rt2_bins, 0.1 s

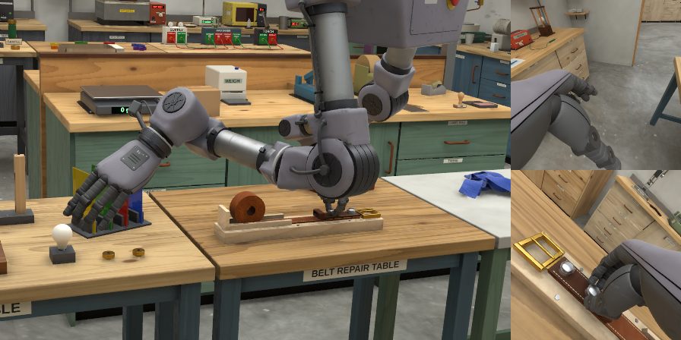R 323 -414 56, 0 0 -100, -94 35 0, 18, tips 15 30 124, 22 62 126, 5 63 125, -11 40 65, -27 38 58. L 328 412 248, 48 9 -87, 17 -98 0, 96, tips 15 12 123, 26 -105 124, 5 -106 125, -16 -106 122, -40 -102 103. Base. Camera -664 1326 682, 56 -79 -26, -80 -59 6

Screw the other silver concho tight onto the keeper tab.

0 128 128 128 129 129 101 248 128 128 128 128 128 128 128 128 128 128 128 127 128 128 128 128 128 128 128 128 128 0 128 128 128 128 128 128 128 128 128 128 128 128 128 128 128 128 128 128
